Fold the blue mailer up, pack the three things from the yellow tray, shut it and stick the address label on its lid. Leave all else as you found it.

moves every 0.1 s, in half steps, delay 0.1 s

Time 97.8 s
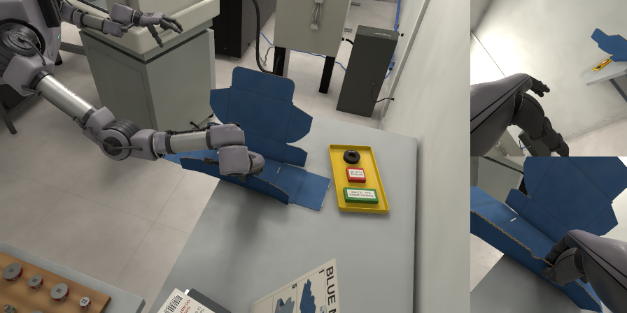C545 R507706434502600505541494591000t515540624i521552625m505552625r489540558l473538554e422663430 L432679607564576490425565513096t515512623i526394624m505393626r489460566l473462560e305662637

R443500483500532500500r500501499l500501498
R448500490502532501500
R458500498502532501500
R462500502502532501500r500501499l500501499
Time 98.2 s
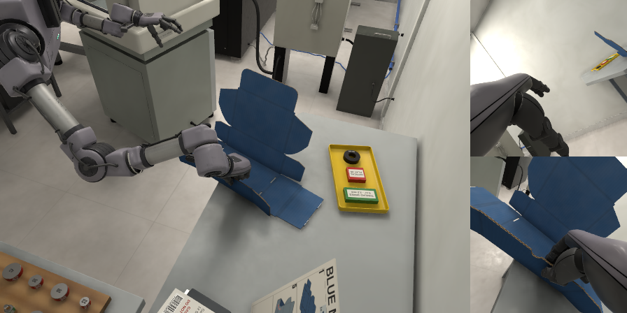C545 R497706431503600504560495580000t515540624i521553625m505552625r488542556l473539551e405674417 L431679607564576490425565513096t515512623i526394624m505393626r489460566l473462560e305662637

R465500506500530500500
R466500509500530500500
R470502513502532501500
R473502515502532501500
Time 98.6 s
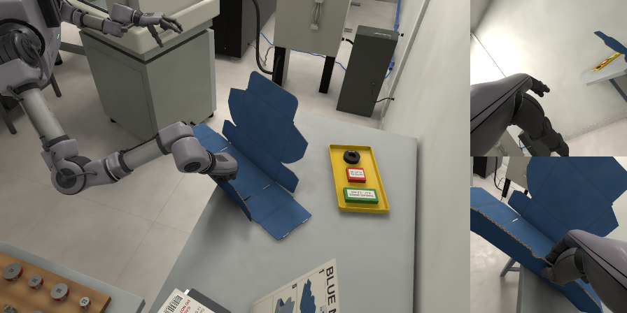C545 R489705432504600503577495563000t515540624i521553625m505552625r488543556l472540550e391678410 L432679607564576490425565513096t515512623i526394624m505393626r489460566l473462560e305662637

R476500519500530500500
R477500522500532500500
R480502523500532500500
R482502524500532500500
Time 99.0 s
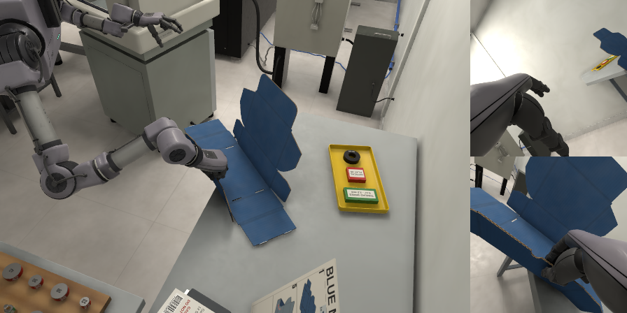C545 R483705436505600502590494543000t515540624i521552625m505552625r488543556l472540550e383683411 L432679607564576490425565513096t515512623i526394624m505393626r489460566l473462560e305662637

R485500528500532500500
R487500532500532500500
R489502533499530502500
R491500534499532502500
